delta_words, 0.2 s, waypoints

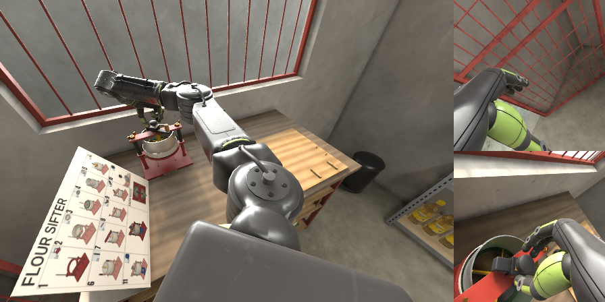R -317 386 617, -1 100 1, 54 0 84, 35, tips 15 21 124, 24 72 125, 6 71 125, -10 40 62, -22 39 56. L -441 225 -302, -1 100 1, 99 1 -14, 96, tips 15 12 123, 21 -106 124, 4 -106 125, -13 -107 122, -28 -104 102. Base. Head -72 42. Camera 640, 0 67 74, 100 0 0

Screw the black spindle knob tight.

R right 2 down 1 away 1 ccw 25 open 1t500499500i500500500m500500500r500500503l500500502 L right 2 up 1 tipaway 0 B500500500 E501500
